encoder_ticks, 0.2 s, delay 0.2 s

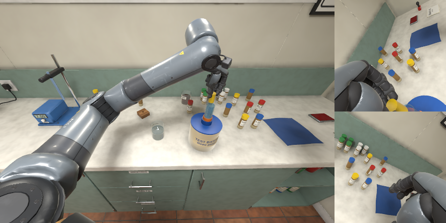R joints 4 126 22 115 111 -64 38, 520 -313 376, 0 0 -100, 100 0 0, 96, tips 17 -13 122, 29 106 123, 6 107 125, -18 107 121. L joints 71 42 -39 106 63 -90 37, 598 20 291, 0 0 -100, -86 51 0, 15, tips 17 -28 124, 25 -61 124, 6 -57 125, -13 -41 58. Torso joints 657. Head 21 39. Camera 130 31 544, 73 28 -62, 36 -93 0
2093,3480,2294,3355,3315,1318,2479,96,17,-13,122,29,106,123,6,107,125,-18,107,121,2851,2525,1610,3256,2770,1025,2465,15,17,-28,124,25,-61,124,6,-57,125,-13,-41,58,657,2289,2488

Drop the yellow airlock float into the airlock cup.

2092,3481,2294,3354,3316,1318,2479,96,17,-13,122,29,106,124,6,107,125,-18,107,121,2838,2525,1611,3259,2769,1036,2460,0,17,-34,123,25,-59,124,6,-54,123,-14,-41,59,657,2288,2488
